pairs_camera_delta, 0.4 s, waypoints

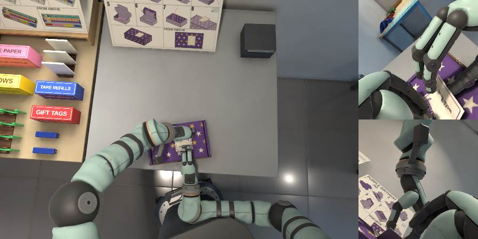R 19 105 865, -8 -79 61, 5 -62 -78, 19, tips 13 21 105, 18 52 105, 4 53 105. L 13 62 894, 1 19 98, -97 26 -4, 8, tips 14 -31 102, 17 -51 103, 4 -53 103. Base. Camera 1745, 0 -19 -98

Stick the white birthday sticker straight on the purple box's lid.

R: position x=+0 y=+2 z=-1 rotation rx=-0.1 ry=+0.0 rz=-0.1 grip=-6 thumb thumb_x=-1 thumb_y=+6 thumb_z=-1 index index_x=+0 index_y=+0 index_z=+0 middle middle_x=+0 middle_y=+0 middle_z=+0 | L: position x=-2 y=+2 z=+6 rotation rx=-0.2 ry=-0.2 rz=+0.0 grip=+10 thumb thumb_x=-1 thumb_y=+7 thumb_z=+1 index index_x=+0 index_y=-4 index_z=+2 middle middle_x=+0 middle_y=-2 middle_z=+2 | base forward=+0 left=+0 turn_left=+0.0
